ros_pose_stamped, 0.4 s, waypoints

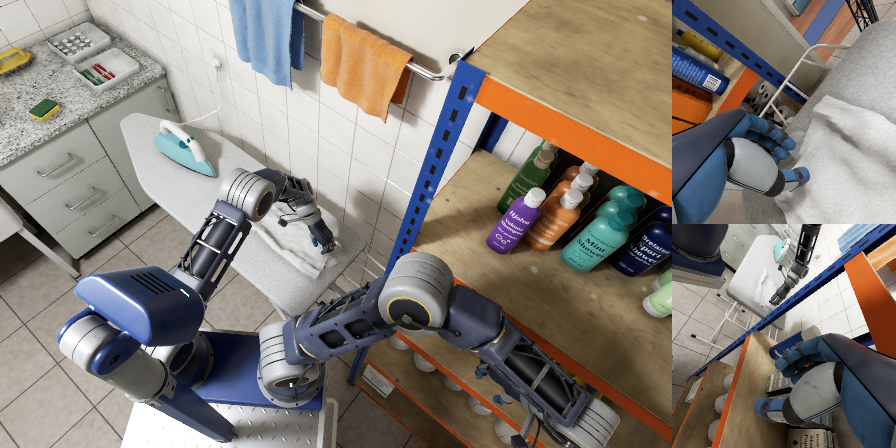R 167 -548 1249, 0 0 -100, 86 50 0, 37, tips 12 14 105, 18 64 105, 3 65 105, -11 64 102. L 633 -169 929, 0 0 -100, 63 78 0, 22, tips 13 -22 104, 18 -57 105, 3 -56 105, -11 -56 102. Camera -32 -202 2106, 54 -1 -84, 7 -100 6
right_pose: {position: {x: 0.1673, y: -0.5475, z: 1.2490}, orientation: {x: -0.498, y: -0.867, z: -0.001, w: 0.001}}
right_gripper: {position: 0.0373}
right_thumb: {thumb_x: 0.0125, thumb_y: 0.0143, thumb_z: 0.1046}
right_index: {index_x: 0.0175, index_y: 0.0638, index_z: 0.1051}
right_middle: {middle_x: 0.0035, middle_y: 0.0645, middle_z: 0.1053}
right_ring: {ring_x: -0.0106, ring_y: 0.0643, ring_z: 0.1019}
left_pose: {position: {x: 0.6326, y: -0.1690, z: 0.9292}, orientation: {x: -0.334, y: -0.943, z: 0.000, w: 0.001}}
left_gripper: {position: 0.0218}
left_thumb: {thumb_x: 0.0128, thumb_y: -0.0219, thumb_z: 0.1043}
left_index: {index_x: 0.0177, index_y: -0.0568, index_z: 0.1054}
left_middle: {middle_x: 0.0032, middle_y: -0.0557, middle_z: 0.1052}
left_ring: {ring_x: -0.0105, ring_y: -0.0559, ring_z: 0.1024}

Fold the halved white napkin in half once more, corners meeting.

right_pose: {position: {x: 0.1668, y: -0.5471, z: 1.2491}, orientation: {x: -0.496, y: -0.868, z: -0.001, w: 0.001}}
right_gripper: {position: 0.0374}
right_thumb: {thumb_x: 0.0126, thumb_y: 0.0143, thumb_z: 0.1046}
right_middle: {middle_x: 0.0035, middle_y: 0.0651, middle_z: 0.1050}
left_pose: {position: {x: 0.6174, y: -0.1543, z: 0.8992}, orientation: {x: -0.333, y: -0.943, z: 0.000, w: 0.001}}
left_gripper: {position: 0.0131}
left_thumb: {thumb_x: 0.0133, thumb_y: -0.0288, thumb_z: 0.1028}
left_index: {index_x: 0.0177, index_y: -0.0510, index_z: 0.1043}
left_middle: {middle_x: 0.0032, middle_y: -0.0525, middle_z: 0.1052}
left_ring: {ring_x: -0.0105, ring_y: -0.0537, ring_z: 0.1024}
